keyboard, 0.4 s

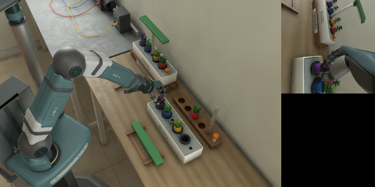R 97 1028 846, 38 91 -17, 42 0 91, 41, tips 15 19 125, 21 75 125, 4 75 126. Base. Camera 1154, 0 76 65, 100 0 0

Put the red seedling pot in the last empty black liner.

> d5 r38 s2 i4 e5 j2
